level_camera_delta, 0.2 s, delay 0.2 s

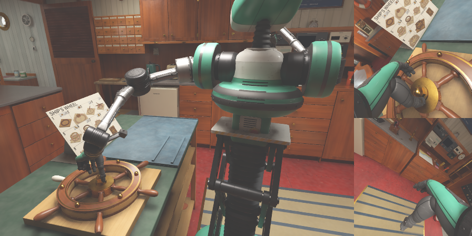R 550 87 1368, 0 100 0, 42 0 91, 96, tips 15 -12 123, 21 106 124, 4 106 125, -13 107 122, -28 104 102. L -316 467 681, 1 100 1, 70 0 -72, 71, tips 20 -1 124, 24 -87 126, 6 -87 126, -10 -41 65, -21 -39 59. Base. Camera 558, -1 34 94, 100 2 0

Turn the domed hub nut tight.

R499500500 L475500510500500500496t490495500i500500500m500500500r500500500l500500500 B500500500
